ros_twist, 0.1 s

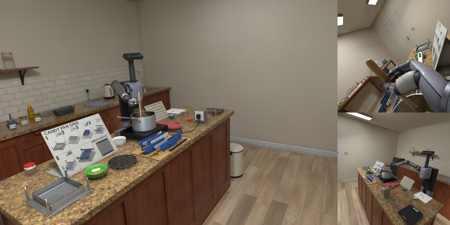R 771 -328 295, 86 51 -6, 50 -86 -3, 10, tips 14 24 105, 22 46 105, 5 47 105, -9 37 46. Base. Camera 2352 -1129 657, -80 54 -26, 58 81 -8

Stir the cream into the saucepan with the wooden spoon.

twist: {linear: {x: 0.043, y: 0.221, z: 0.003}, angular: {x: 0.00, y: 0.00, z: 0.00}}
gripper: {position: 0.000}
thumb: {thumb_x: 0.000, thumb_y: 0.000, thumb_z: 0.000}
index: {index_x: 0.000, index_y: 0.000, index_z: 0.000}
middle: {middle_x: 0.000, middle_y: 0.000, middle_z: 0.000}
ring: {ring_x: 0.000, ring_y: 0.000, ring_z: 0.000}
cmd_vel: {linear: {x: 0.000, y: 0.000}, angular: {z: 0.00}}
